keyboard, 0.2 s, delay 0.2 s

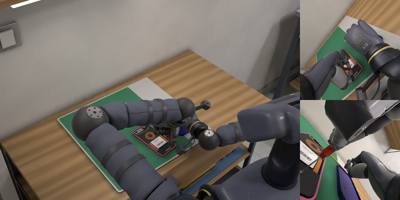R 108 960 1012, -26 64 73, -52 -72 45, 0, tips 35 65 102, 21 42 64, 5 40 64, -10 38 59, -22 38 55. L 88 948 863, 3 99 -17, 48 -16 -86, 0, tips 18 -36 106, 19 -57 108, 7 -45 62, -10 -43 56, -22 -42 51. Base. Camera 1796, 2 66 75, 100 -2 0

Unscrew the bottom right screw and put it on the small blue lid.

L> d1 q7
